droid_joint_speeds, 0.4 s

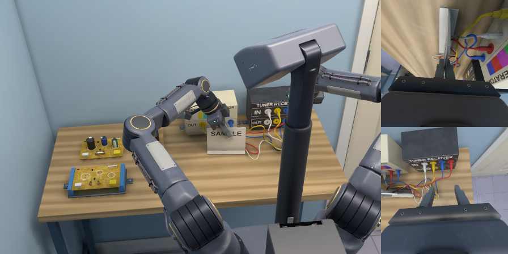R joints 33 40 60 97 -79 56 -127, 586 -196 187, 52 0 -85, 0 -100 0, 50. L joints 20 72 63 64 -51 73 -63, 598 44 88, -6 -49 -87, 99 -11 0, 3. Torso joints 539. Base. Camera -735 232 1165, 79 -3 -61, -7 -100 -4

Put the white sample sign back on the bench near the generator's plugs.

[0.00, 0.00, 0.00, 0.00, 0.00, 0.00, 0.00, 0.55, -0.08, -0.07, -0.10, 0.21, -0.05, -0.31, 0.52, 1.00, 0.000, 0.000, 0.000, 0.000]
